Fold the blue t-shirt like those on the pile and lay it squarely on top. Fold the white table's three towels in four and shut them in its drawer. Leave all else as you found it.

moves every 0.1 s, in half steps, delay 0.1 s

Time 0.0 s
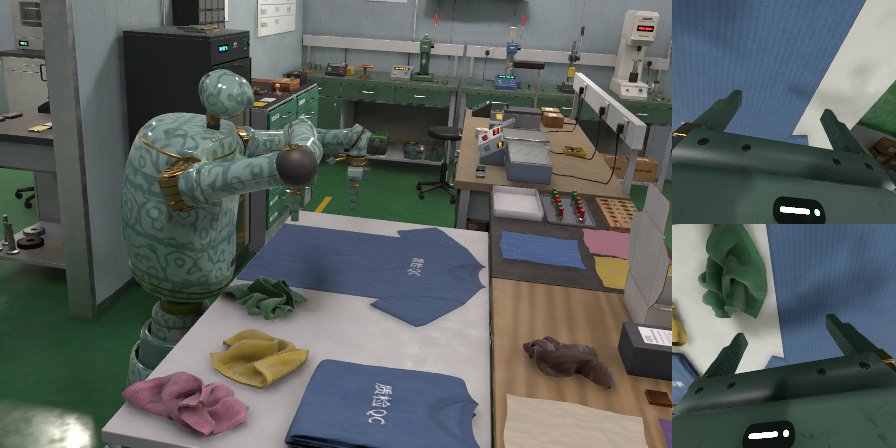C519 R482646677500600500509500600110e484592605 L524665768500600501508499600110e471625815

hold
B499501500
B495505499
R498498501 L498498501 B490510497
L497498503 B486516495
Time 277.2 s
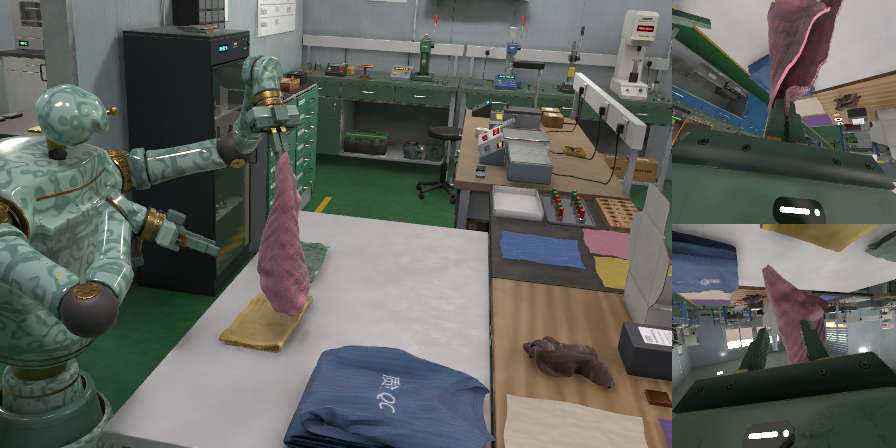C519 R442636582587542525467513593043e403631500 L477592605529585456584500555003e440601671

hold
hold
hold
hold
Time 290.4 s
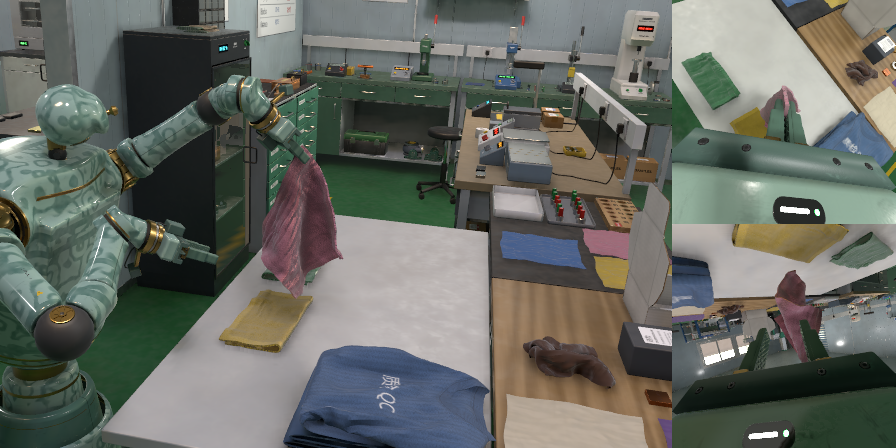C519 R439641585578543545450500587043e395638491 L488592621560570538554500416003e428572664

hold
hold
hold
hold
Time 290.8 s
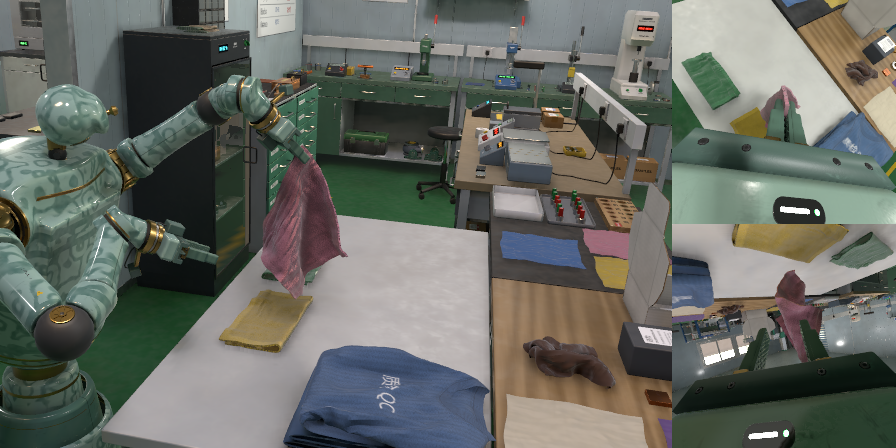C519 R439641585578543545450500587043e395638491 L488592621560570538554500416003e428572664

hold
hold
hold
hold
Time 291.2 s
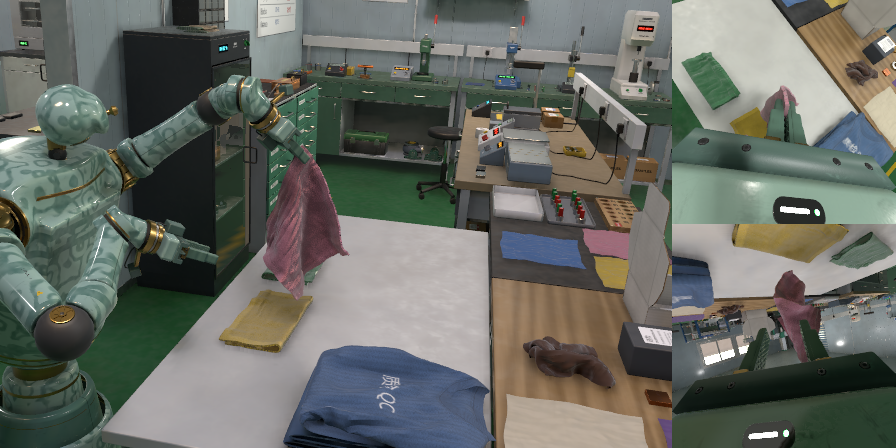C519 R439641585578543545450500587043e395638491 L488592621560570538554500416003e428572664

hold
hold
hold
hold
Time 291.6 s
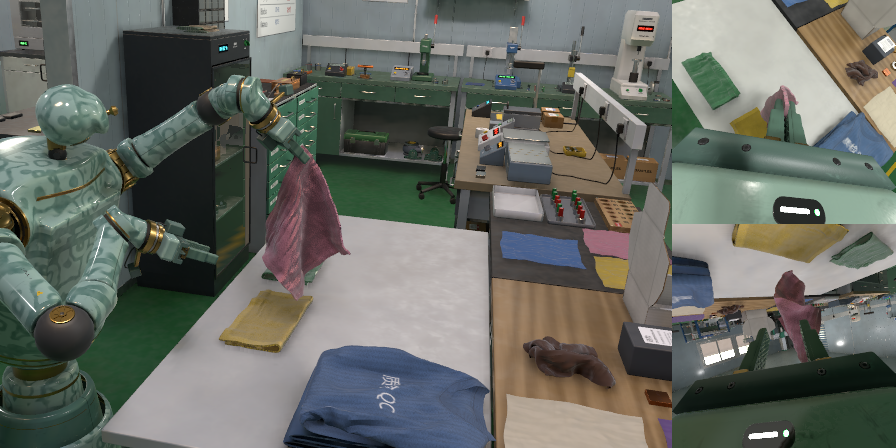C519 R439641585578543545450500587043e395638491 L488592621560570538554500416003e428572664

hold
hold
hold
hold
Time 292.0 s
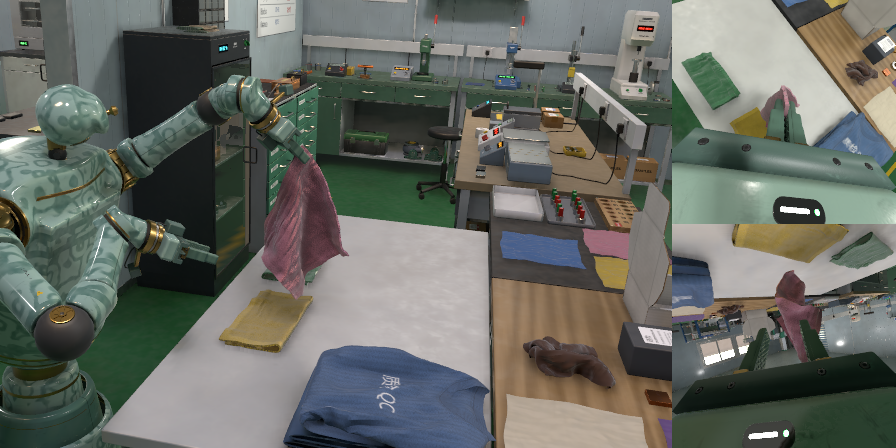C519 R439641585578543545450500587043e395638491 L488592621560570538554500416003e428572664

hold
hold
hold
hold
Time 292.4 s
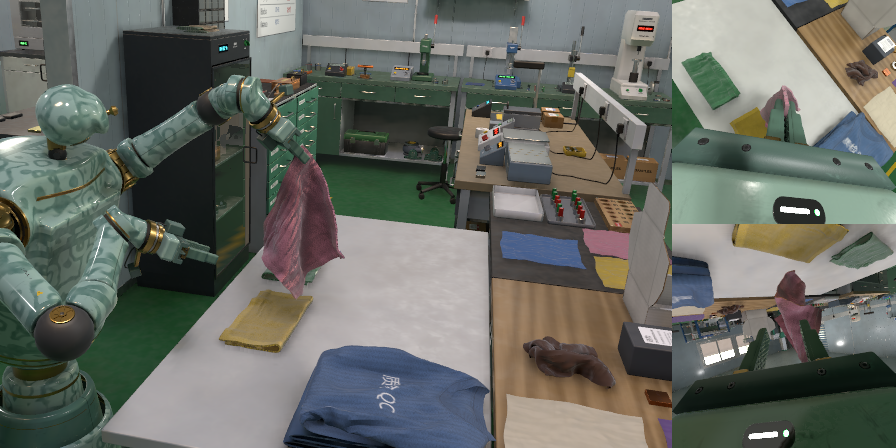C519 R439641585578543545450500587043e395638491 L488592621560570538554500416003e428572664

hold
hold
R500498497 L497500497500504500500
R502498493500500497500 L496500493500508500500
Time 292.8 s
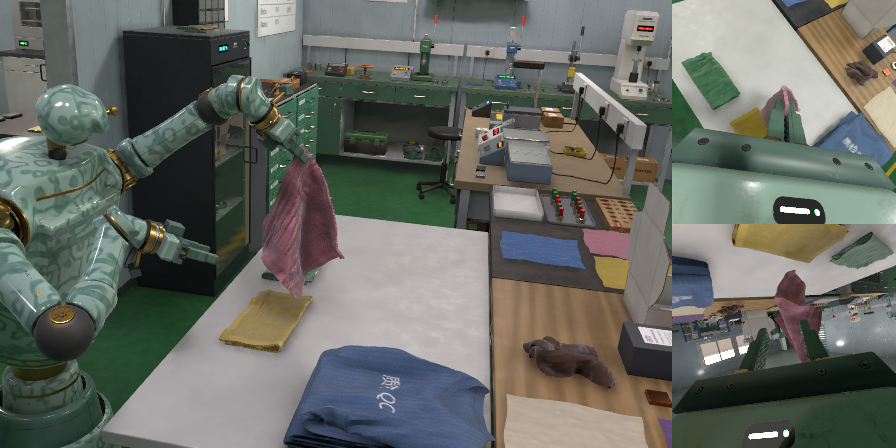C519 R439641585578543545450500587043e395638491 L488592621560570538554500416003e428572664

R505500488499498496500 L495498488500514500500
R507500484496496495500 L493498482500518500500
R509500479495496494500 L491500476500522500500
R509500477495496494500 L491498474500524500500
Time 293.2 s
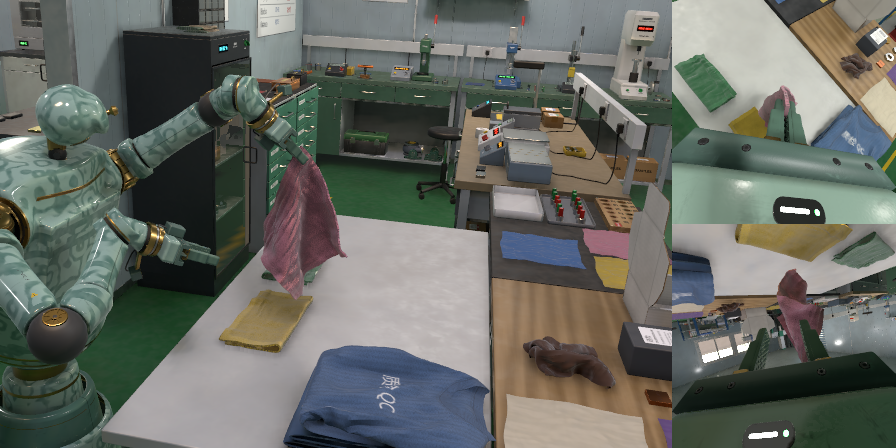C519 R441641582579541546448503586043e392638487 L487592617564570532545500411003e430574666

R508500475495496494500 L491498474500526500500
R509500474494496492500 L491498474500526500500
R509500474495496491500 L489498475500526500500
R509500477496496493500 L488498473500526500500
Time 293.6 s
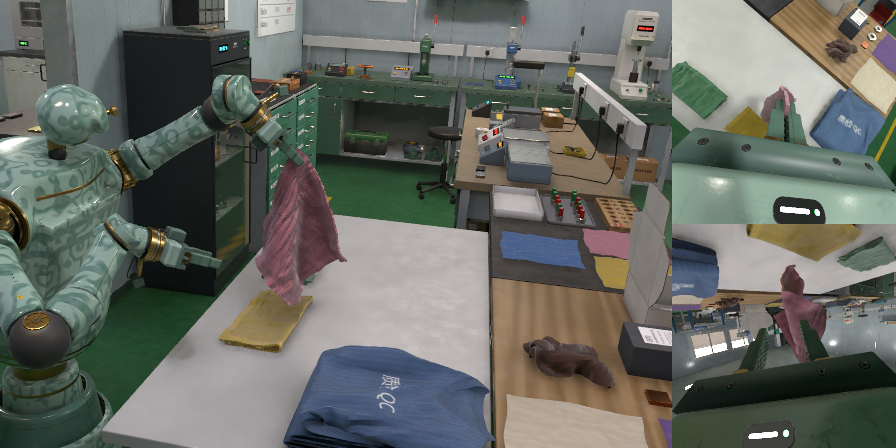C519 R443641578579540546447509584043e387638484 L486592613568570522530500405003e431577667

R509500477495496494500 L490498472498526501500
R509500477495496494500 L490500472498526501500
R509500474494498492500 L489500475499526498500
R509500474494498492500 L488498473499526498500
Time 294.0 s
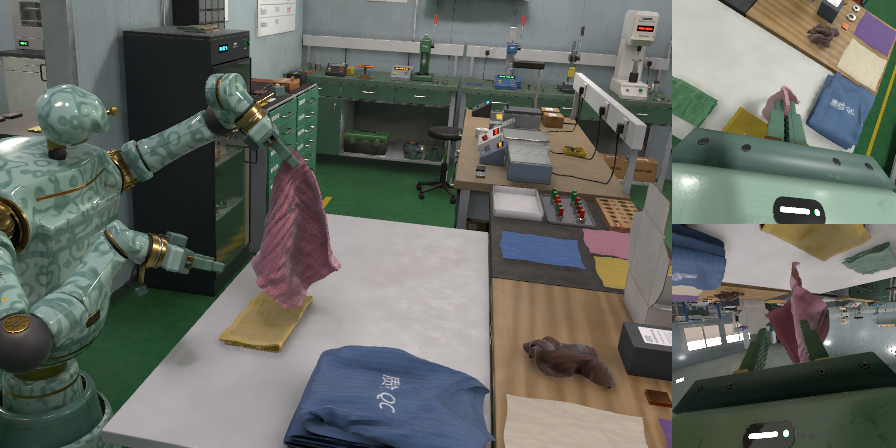C519 R445641573580537547445514582043e382637479 L484592607570571509512500401003e433581668

R509500477495496494500 L488498473500526500500
R509502477495496494500 L490500472500526500500
R509502474496496493500 L490498472500526500500
R508500475495496491500 L488498473500526500500
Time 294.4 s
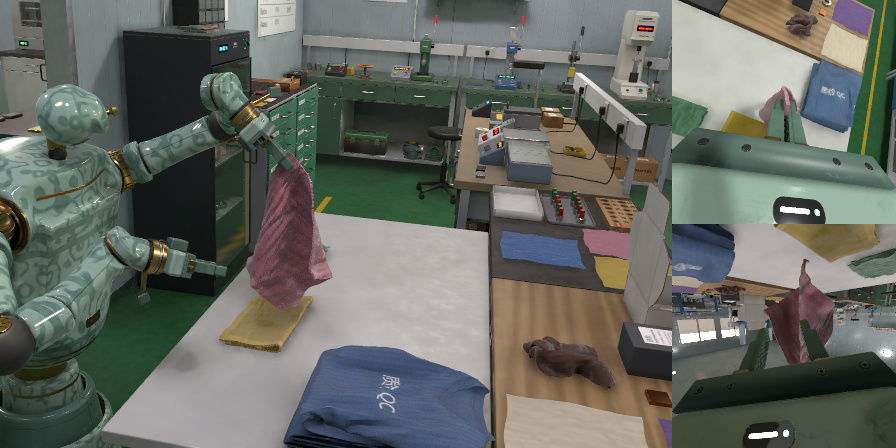C519 R447642567580536548444520580043e377636475 L481592601571571495494500400003e435585669

R509498477494496492500 L485498473499526498500
R511500475495496494497 L487498472499526498500
R511500475495496494497 L488500473500524500500
R509500474495496494500 L488500473500526500500
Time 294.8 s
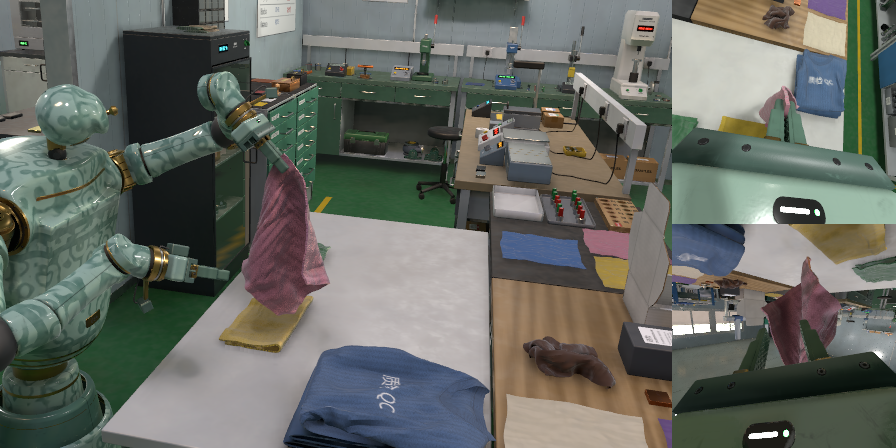C519 R449642562581533549442526577040e371634472 L479592595569570482475500403003e437589668

R508500475494496492500 L485498473500526500500e509526492
R509500477495496491500 L487498475500526500500
R509500477496496493500 L487498475500526500500
R511502475495496494500 L487500472497526500500
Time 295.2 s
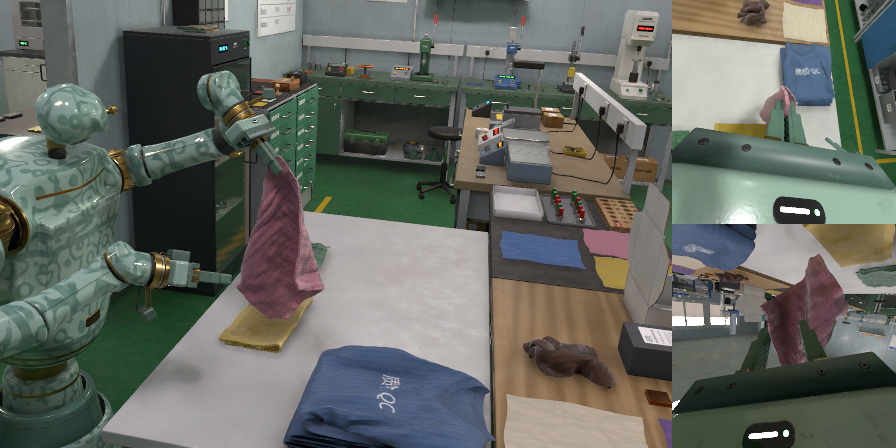C519 R451642557581531550442532574040e367633470 L476592590564571471458500409003e438593666

R509500477495496494500 L487498472497526500500
R509500477495496494500 L487500475500526500500
R508500478495496494500 L486498478500522500500
R507500481495498494500 L488498479500520500500
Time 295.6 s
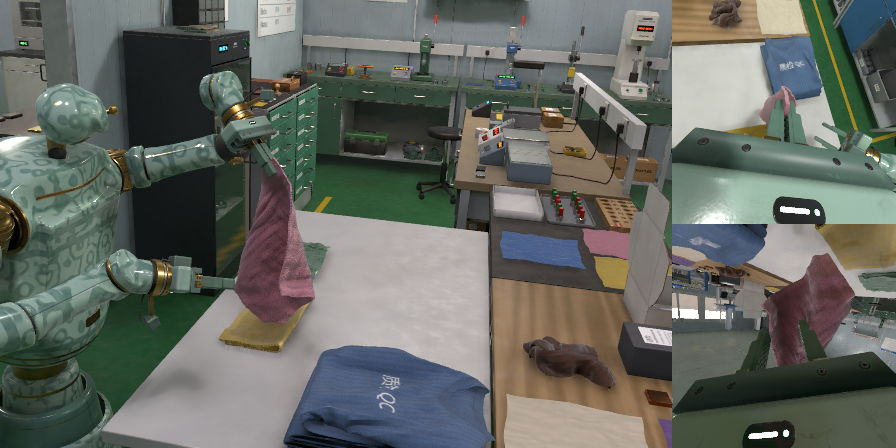C519 R453642552581529551441537571040e363631468 L474592584558571459442500418003e440597665

R506500485496498495500 L490498485500516500500
R502500490 L492498491500512500500
hold
L499500498
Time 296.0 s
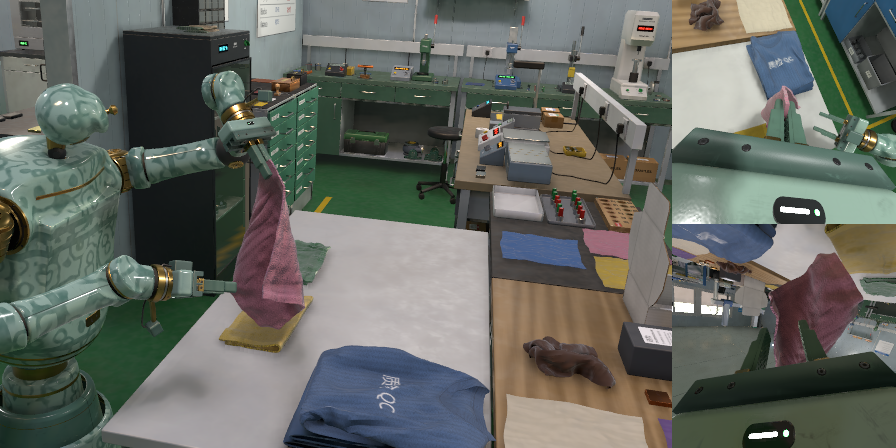C519 R454643548581528552441541569040e361629467 L472592581553571453433500426003e440599663

R500500500
hold
L498498501
hold
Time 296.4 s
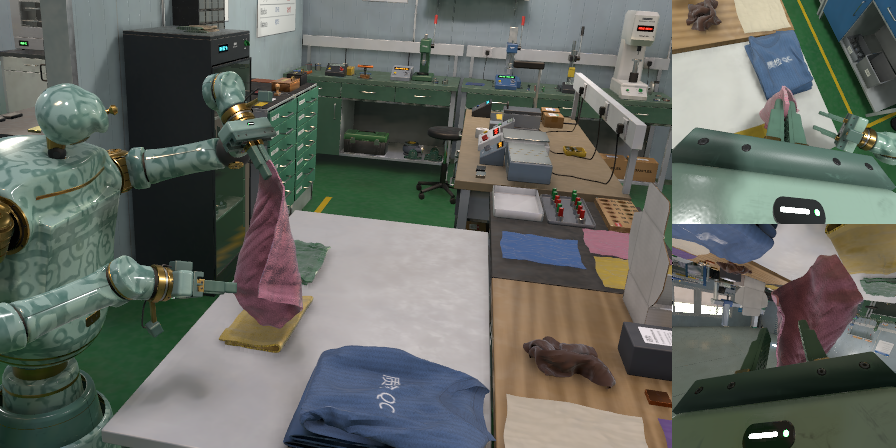C519 R455643548581528552441541569040e361629467 L472592580552571452433500426003e440599663

hold
hold
hold
hold
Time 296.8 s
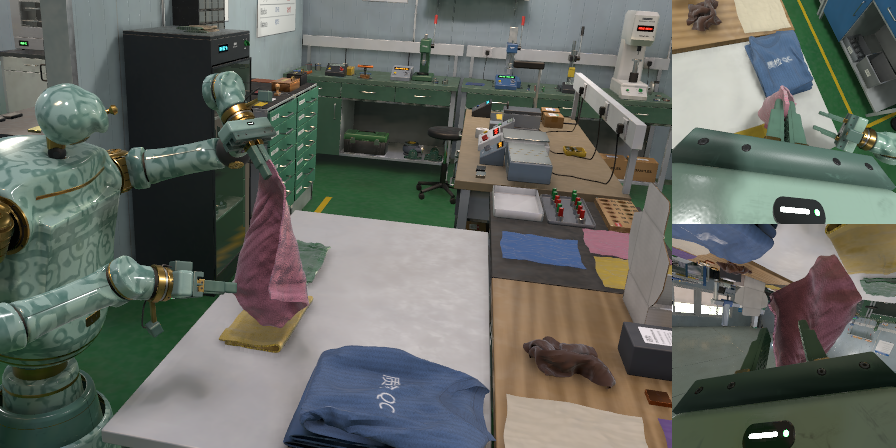C519 R455643548581528552441541569040e361629467 L472592581552571452433500426003e440599663

hold
hold
hold
hold
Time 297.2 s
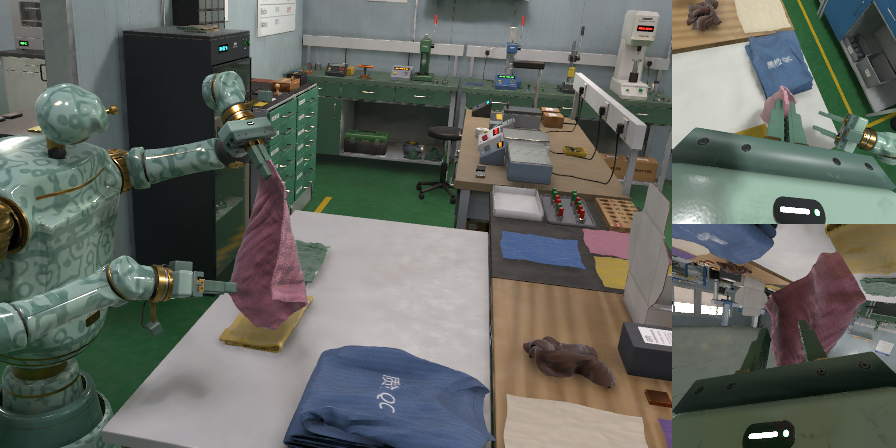C519 R454643548581528552441541569040e361629467 L472592581552571452433500426003e440599663

hold
hold
hold
hold
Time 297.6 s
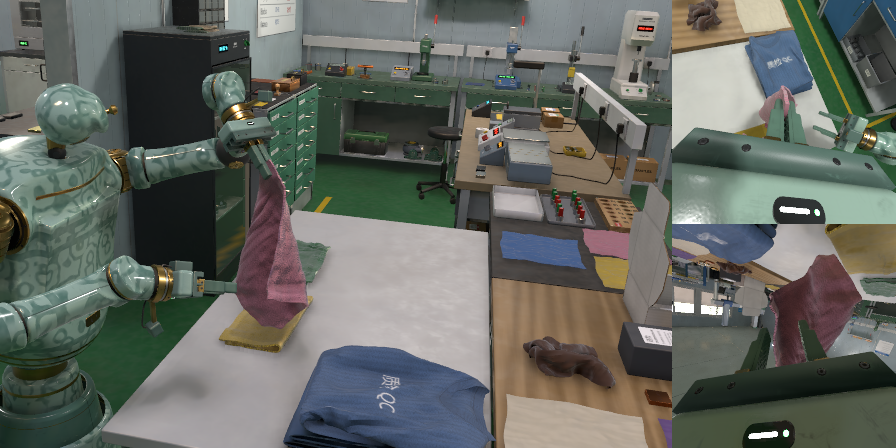C519 R455643548581528552441541569040e361629467 L472592581552571452433500426003e440599663

hold
hold
hold
hold
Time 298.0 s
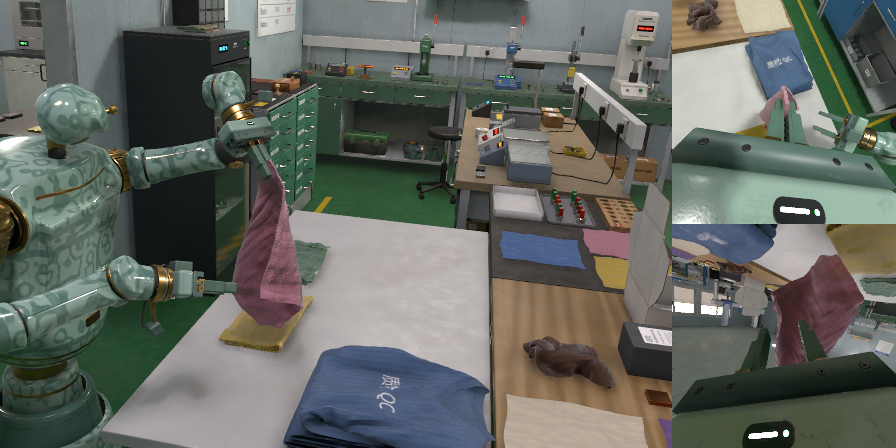C519 R455643548581528552441541569040e361629467 L472592581552571452433500426003e440599663

hold
hold
hold
hold
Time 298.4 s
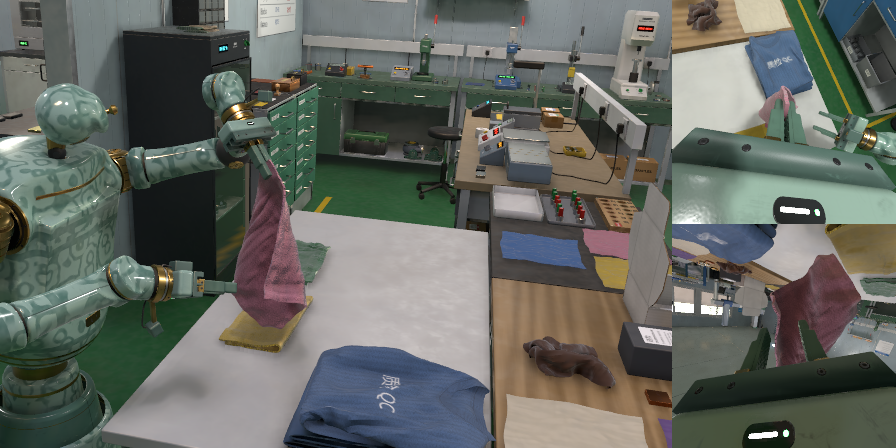C519 R455643548581528552441541569040e361629467 L472592581552571452433500426003e440599663

hold
hold
hold
hold
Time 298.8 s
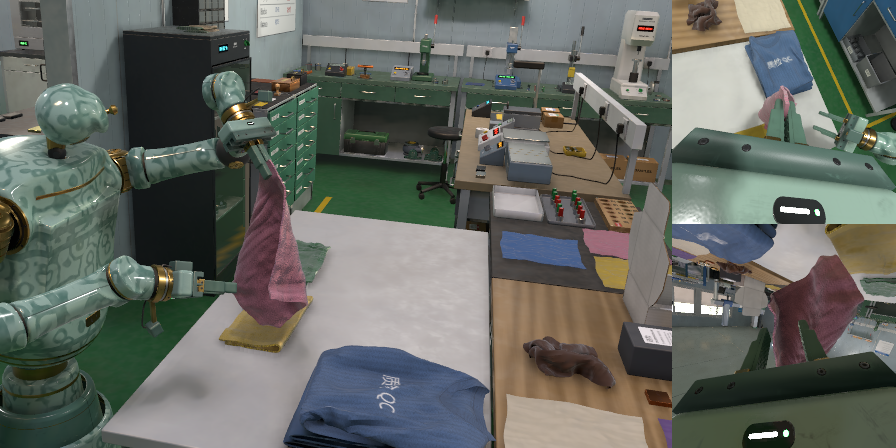C519 R455643548581528552441541569040e361629467 L472592581552571452433500426003e440599663

hold
hold
hold
hold
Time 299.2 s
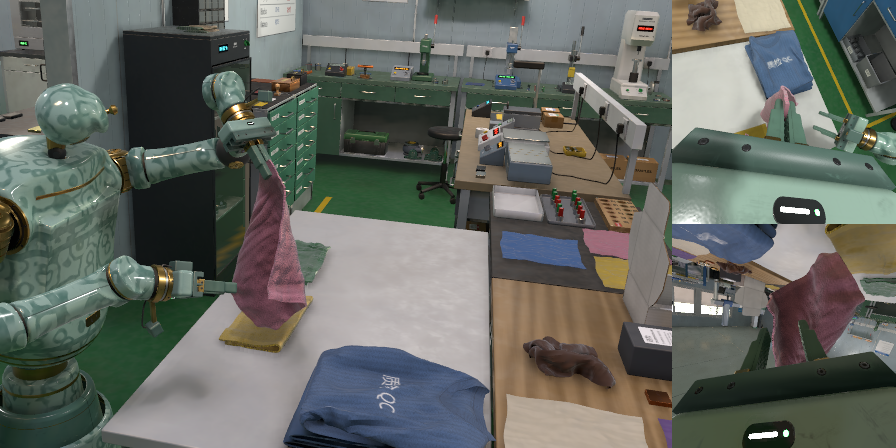C519 R455643548581528552441541569040e361629467 L472592581552571452433500426003e440599663

hold
hold
hold
hold
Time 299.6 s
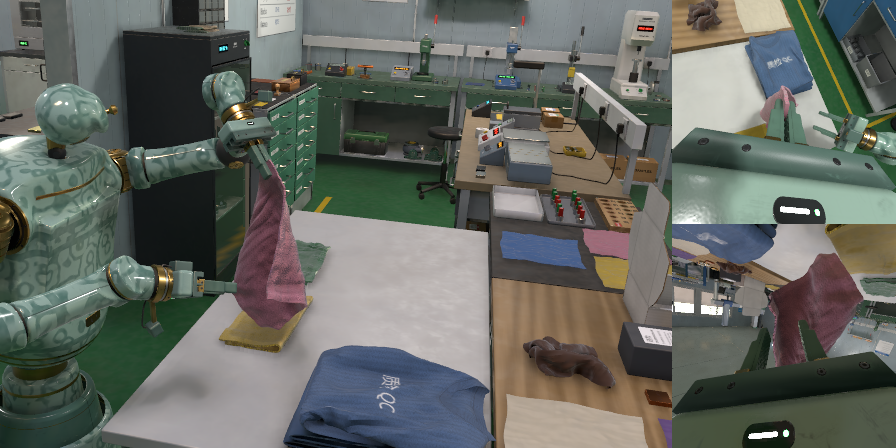C519 R455643548581528552441541569040e361629467 L472592581552571452433500426003e440599663

hold
hold
hold
hold
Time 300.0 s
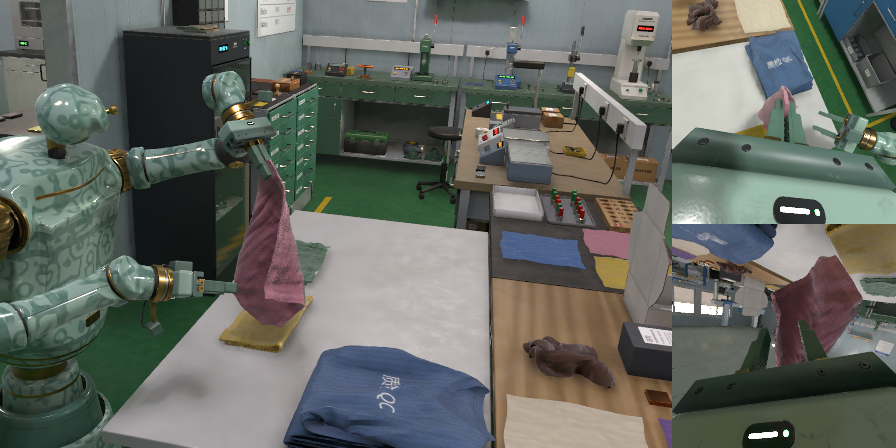C519 R455643548581528552441541569040e361629467 L472592581552571452433500426003e440599663

hold
hold
hold
hold
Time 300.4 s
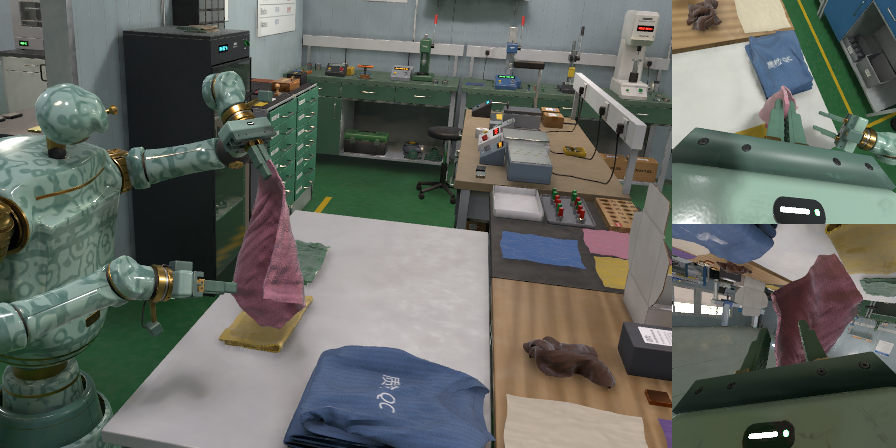C519 R455643548581528552441541569040e361629467 L472592581552571452433500426003e440599663

hold
hold
hold
hold
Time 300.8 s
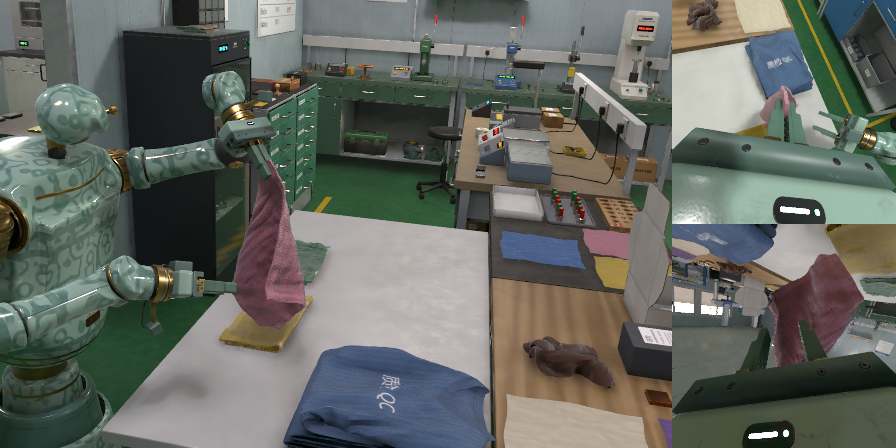C519 R455643548581528552441541569040e361629467 L472592581552571452433500426003e440599663

hold
hold
hold
hold
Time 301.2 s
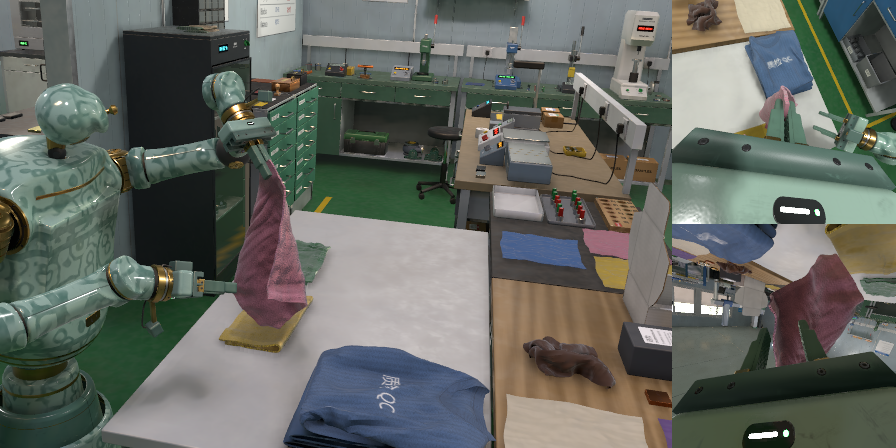C519 R455643548581528552441541569040e361629467 L472592581552571452433500426003e440599663

hold
hold
hold
hold
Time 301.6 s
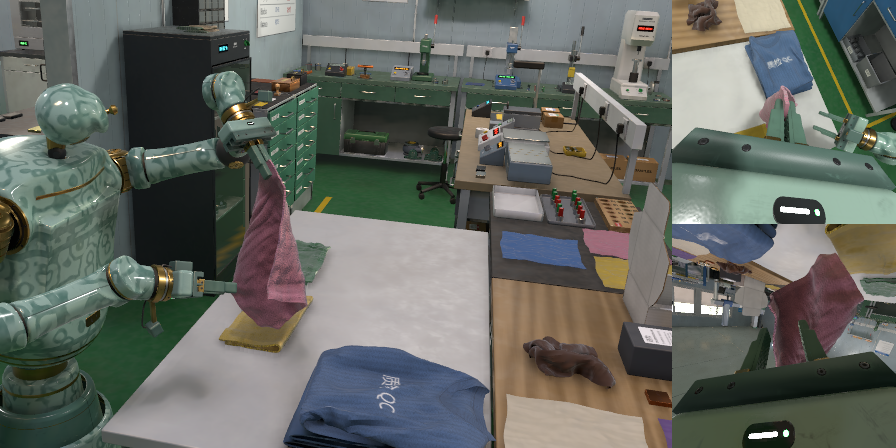C519 R455643548581528552441541569040e361629467 L472592581552571452433500426003e440599663

hold
hold
hold
hold
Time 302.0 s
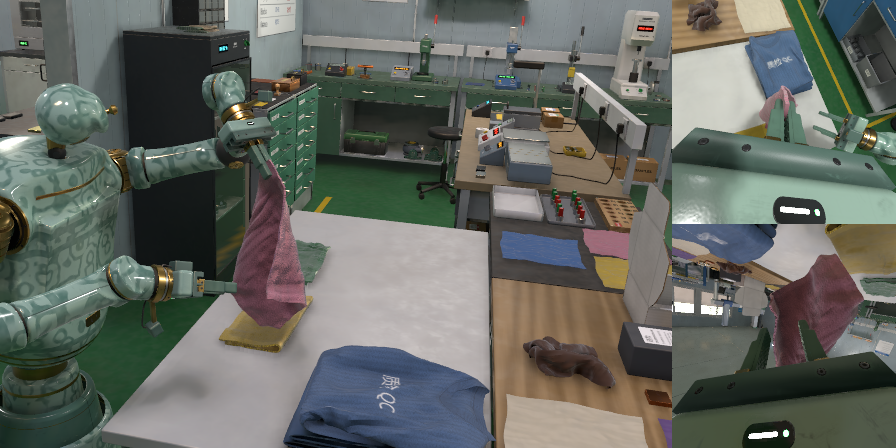C519 R455643548581528552441541569040e361629467 L472592581552571452433500426003e440599663

hold
hold
hold
hold
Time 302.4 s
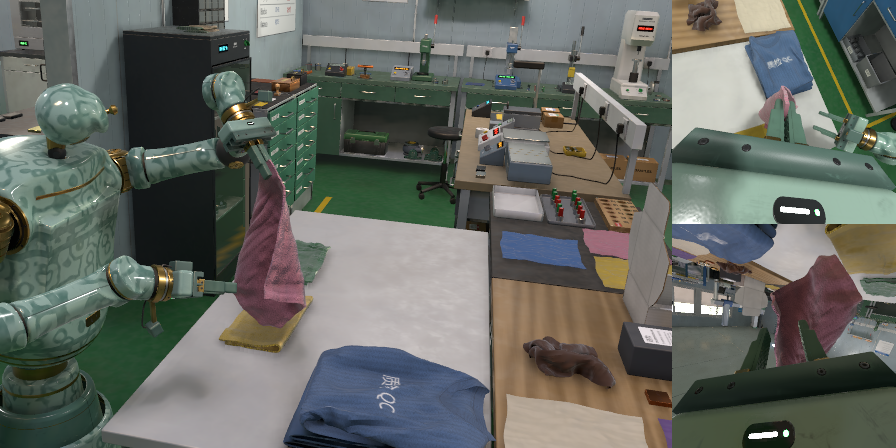C519 R455643548581528552441541569040e361629467 L472592581552571452433500426003e440599663

hold
hold
hold
hold
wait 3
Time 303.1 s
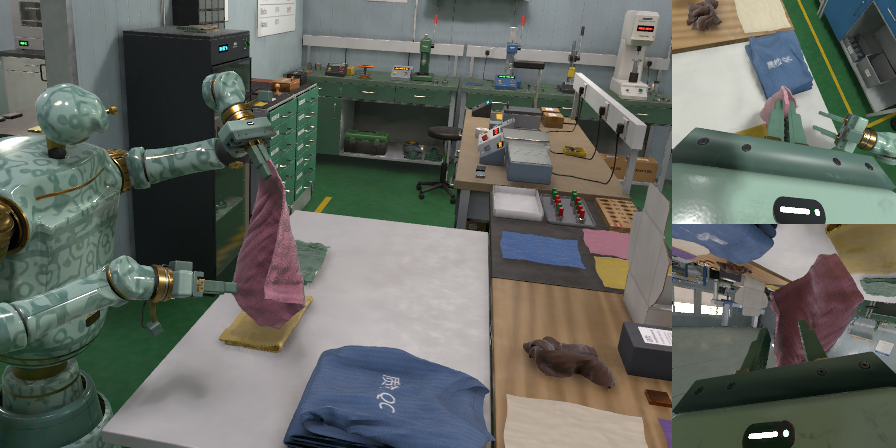C519 R455643548581528552441541569040e361629467 L472592581552571452433500426003e440599663

hold
hold
hold
hold
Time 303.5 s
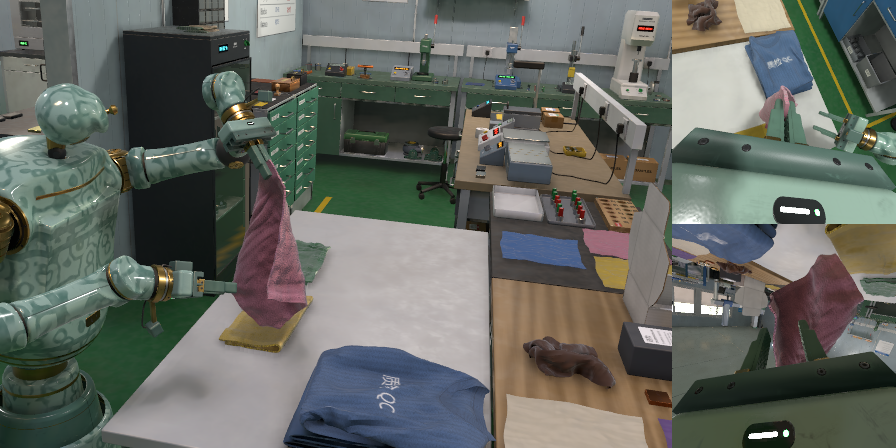C519 R455643548581528552441541569040e361629467 L472592581552571452433500426003e440599663

hold
hold
hold
hold
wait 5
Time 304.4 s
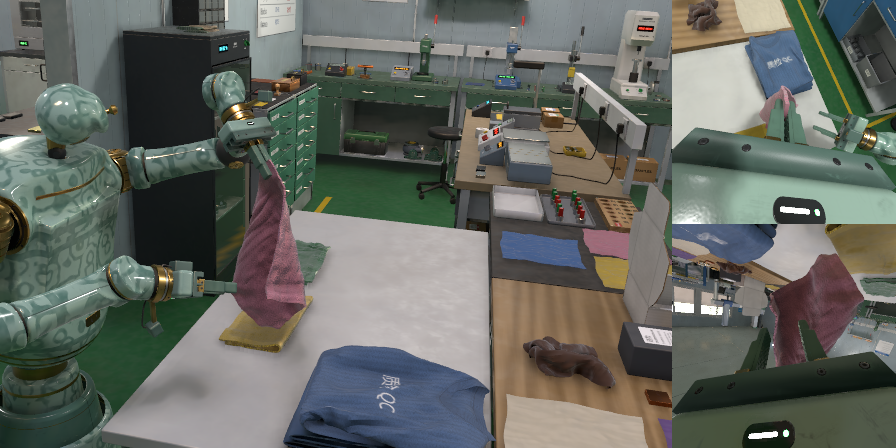C519 R455643548581528552441541569040e361629467 L472592581552571452433500426003e440599663

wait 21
R505498503
R516500507
R529502512497500500500
R538502517
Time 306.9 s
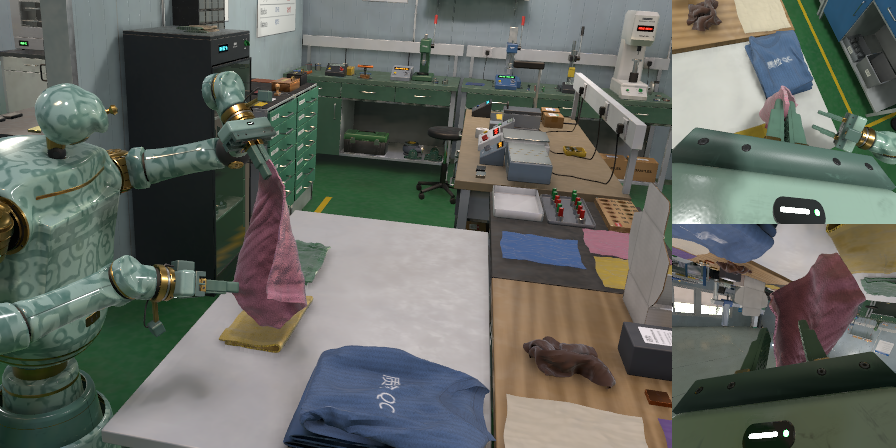C519 R456643549581528552441541569040e362630468 L472592581552571452433500426003e440599663

R544500518496502501500
R543502516
R541502518498502501500
R541504518498502501500
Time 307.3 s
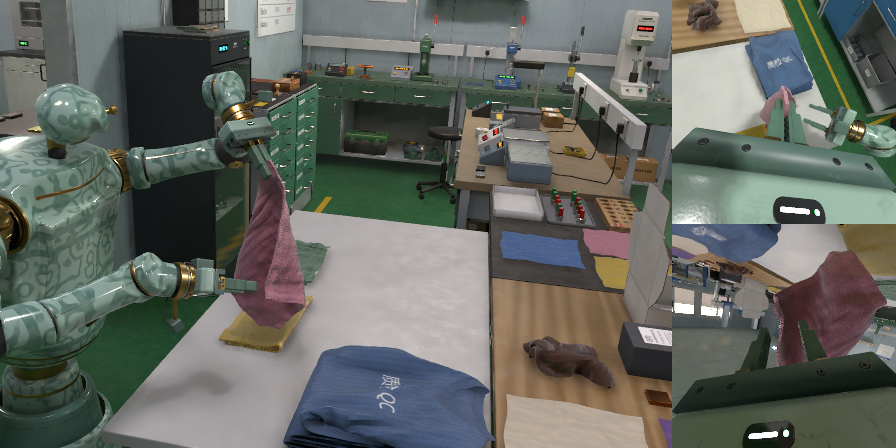C519 R465643552581530551441542569040e371631472 L472592581552571452433500426003e440599663

R539508522
R538512523
R536514524
R535514523
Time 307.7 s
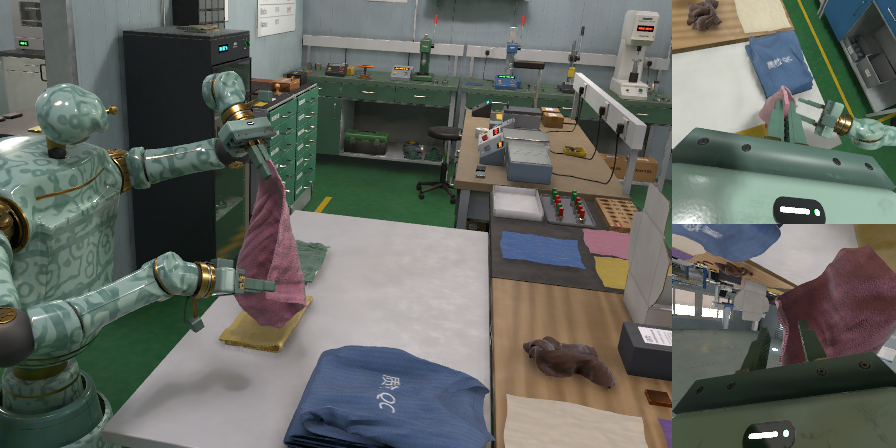C519 R474645556581531550441542569040e380632477 L472592581552571452433500426003e440599663

R527510519
R519506513
R508502506
hold
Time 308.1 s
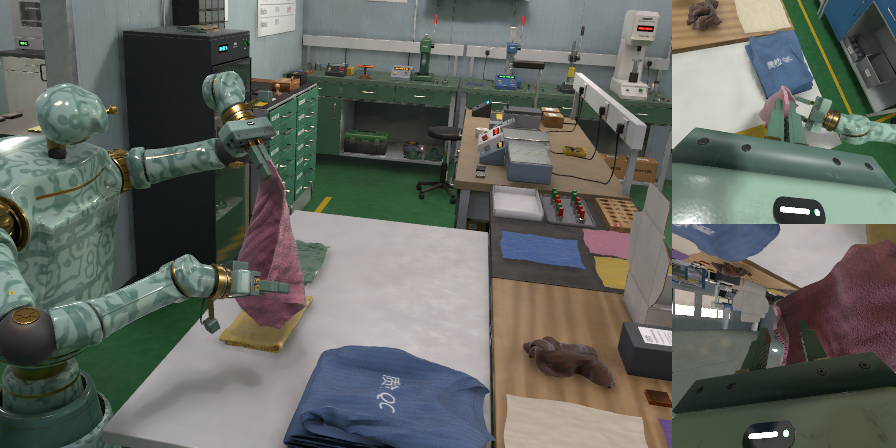C519 R480648560581531550441542569040e385635481 L472592581552571452433500426003e440599663

hold
R500498500500500500484
hold
hold
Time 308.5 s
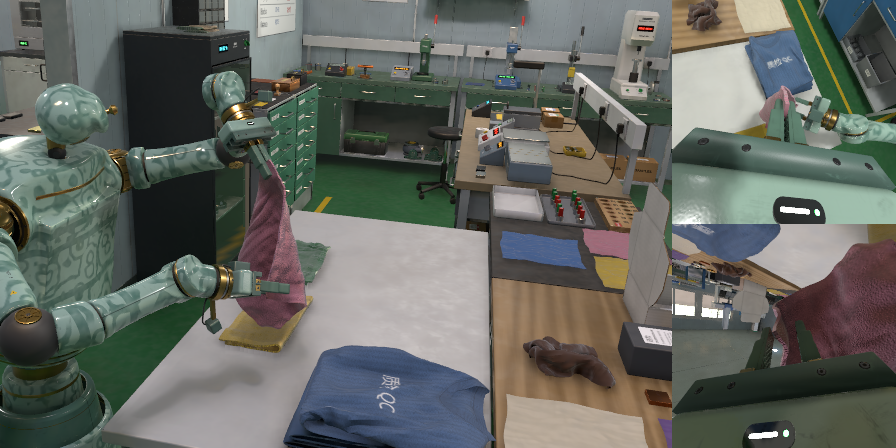C519 R480648560581531550441542569024e386635481 L472592581552571452433500426003e440599663

hold
R498500501500500500476
hold
hold
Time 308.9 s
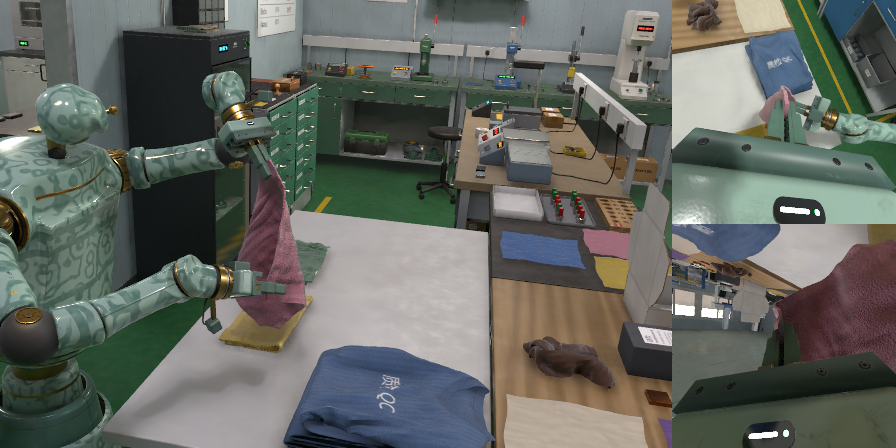C519 R480648561581531550441542569003e386635481 L472592581552571452433500426003e440599663

hold
R497498500
hold
hold
hold
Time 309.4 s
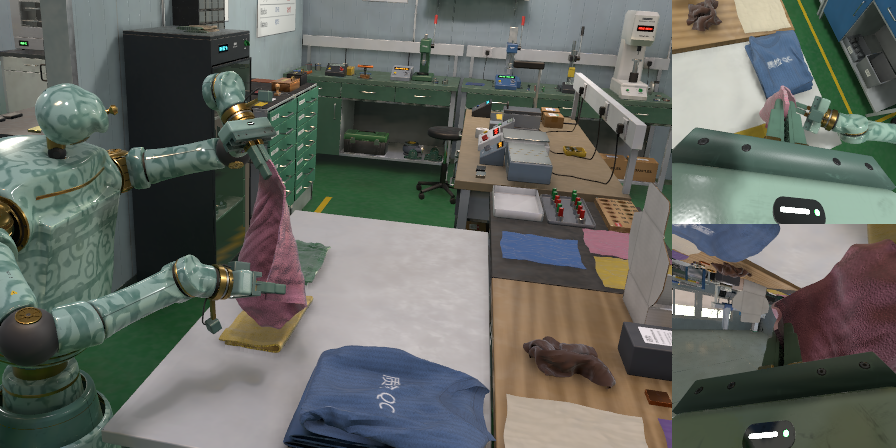C519 R480648561581531550441542569003e386635481 L472592581552571452433500426003e440599663

hold
hold
L497498500e496486508
Le489466525
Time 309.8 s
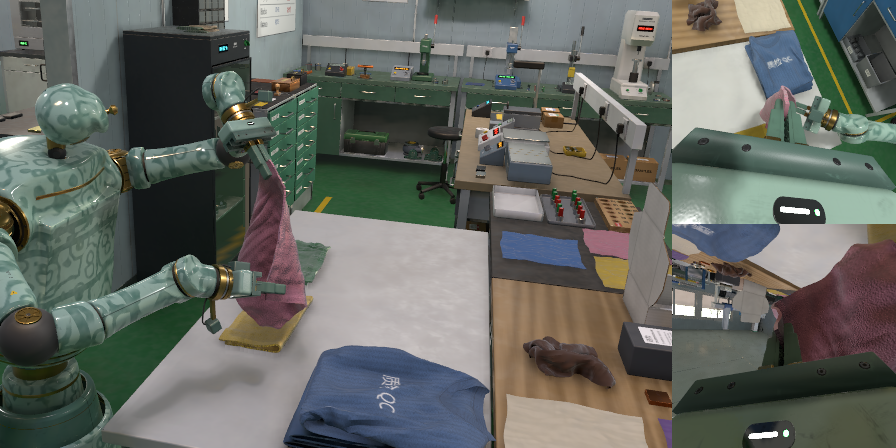C519 R480648560581531550441542569003e386635481 L472592581552571452433500426003e440599663

L497498500e481446537
Le474438538
Re503492497 Le472438534
R500498500 Le469440526
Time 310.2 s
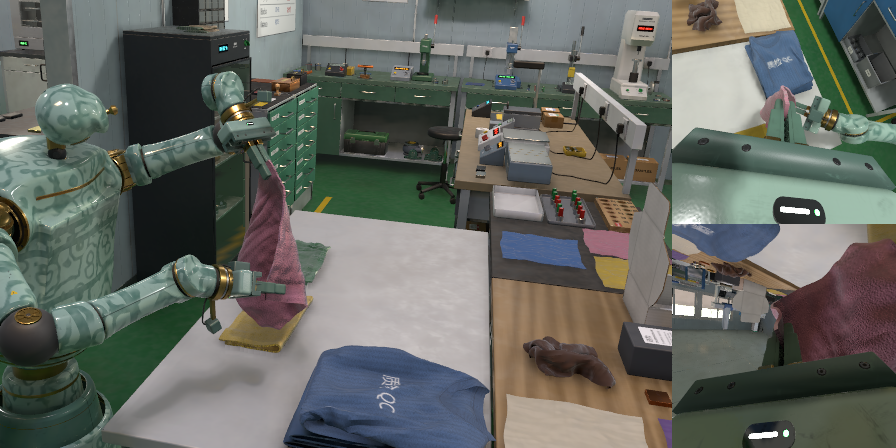C519 R480648561581531550441542569003e386634481 L472592580553571453433500426003e435586671

Le466438521
L496500501e463440518
Le459440514
R499498498498500501500 L497500500500502500500e461446509
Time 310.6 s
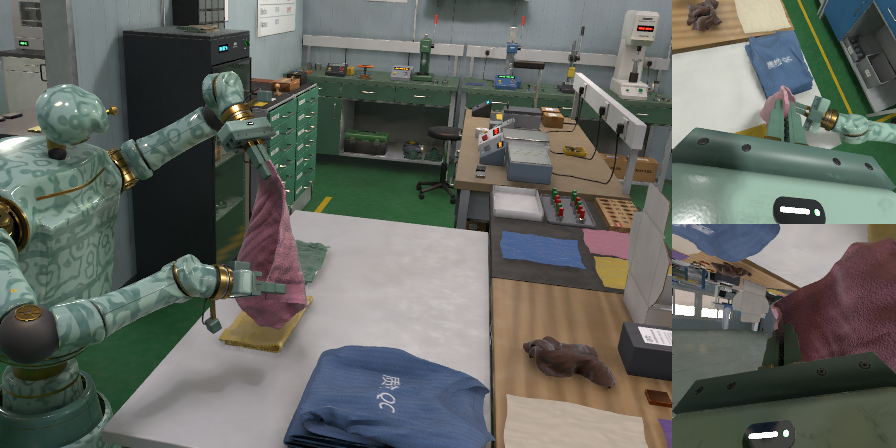C519 R480648561581531550441542569003e386633481 L472592580552571452433500426003e430577674

R491488484491498505500 L497504497496506498500e479476512
R483476470485498510500 L495510494490510495500
R479472463483498514500 L494516492488514495500
R479472463482496513500 L494514490488514495500
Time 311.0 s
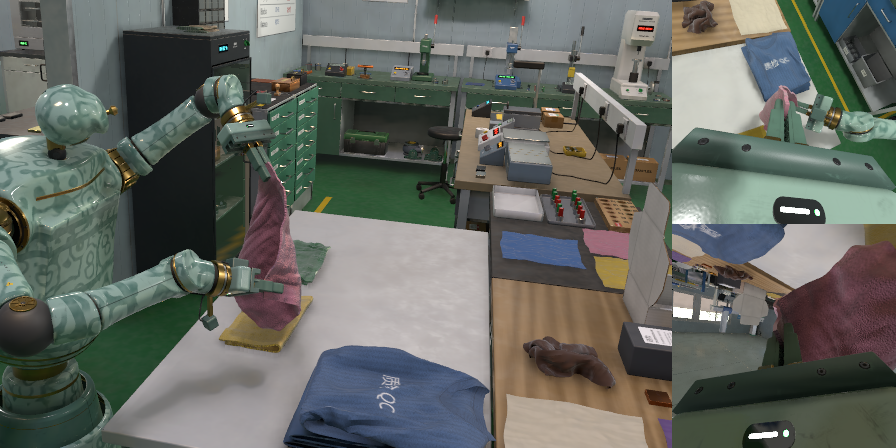C519 R479646557579536549439544566003e385627479 L472594580552568449430499428003e425571677

R479472463480496514500 L494514490489514493500
R479472460480496514500 L492514491488514492500
R478472461480496514500 L492514491486514493500
R479472460482498513500 L494512492488514495500
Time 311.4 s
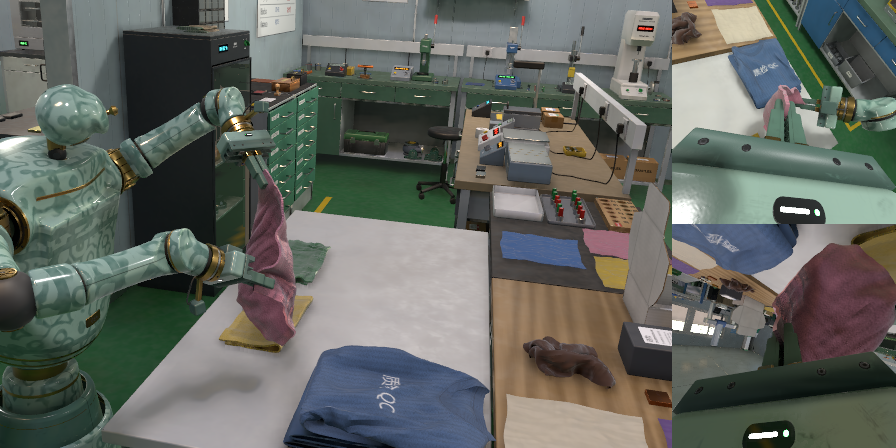C519 R474640549574550545434546559003e381614475 L471597578549561438424497436003e428577681

R479472463482498513500 L492512491489514493500
R479470460480496514500 L492514491489514493500
R478470461480496514500 L492514491488514495500
R478472461482498515500 L494514492488514495500
